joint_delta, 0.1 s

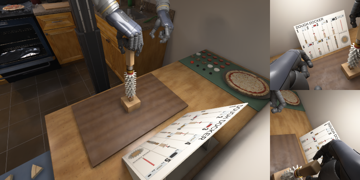R joints 28 104 -103 94 83 -44 33, 520 -9 354, 0 -1 -100, 76 65 -1, 24, tips 15 19 124, 16 74 126, 6 43 74, -10 40 66, -21 40 58. L joints 79 80 -100 120 63 -45 56, 440 192 315, 0 -41 -91, -100 0 0, 30, tips 16 -16 107, 16 -78 108, 6 -44 74, -10 -40 66, -22 -39 59. Torso joints 742. Base. Camera 878 -225 584, -57 39 -72, 55 84 2

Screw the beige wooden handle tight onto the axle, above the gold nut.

R522427563442633472170501t500500500i500500500m500500500r500500500l500499501 L499501501500500499500500t500500500i500500500m500500499r500500499l500500500 B500500500
